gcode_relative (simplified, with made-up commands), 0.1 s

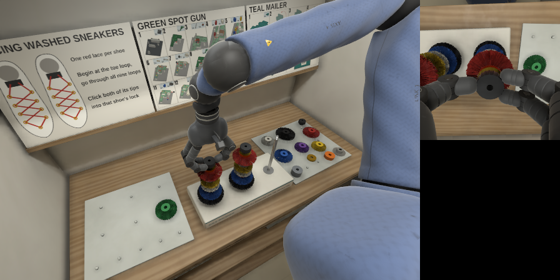R 508 -103 1043, -1 0 -100, 24 97 0, 28, tips 0 -27 158, 15 22 160, -15 23 160. Base. Camera 152 131 1542, 61 -41 -68, -57 -82 -2

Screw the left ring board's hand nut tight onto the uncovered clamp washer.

G91 G1 X0.0 Y0.0 Z0.0 A0.0 B0.0 C-10.2 S12.9
